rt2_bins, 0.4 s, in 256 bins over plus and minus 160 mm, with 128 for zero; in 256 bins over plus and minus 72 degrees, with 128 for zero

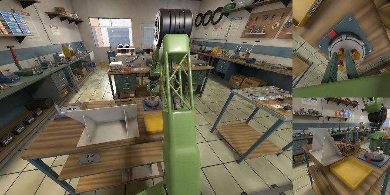R 754 -201 96, 0 0 -100, 61 80 0, 19. Base. Head -22 32. Camera 23 161 623, 78 -31 -54, -37 -93 0

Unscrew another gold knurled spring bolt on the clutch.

0 128 128 128 128 128 128 171 128 128 128 128 128
